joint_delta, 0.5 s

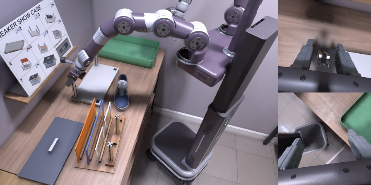R joints -11 10 41 109 60 30 54, 352 -31 280, -2 43 -90, 99 -12 -7, 94. L joints 44 72 8 65 48 8 121, 517 596 143, 43 26 -86, 51 -86 -1, 46. Torso joints 871. Base. Camera -346 988 993, 46 -52 -71, -70 -71 7

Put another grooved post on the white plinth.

R499499501500501499499500 L542326553621551517419500 B500500500
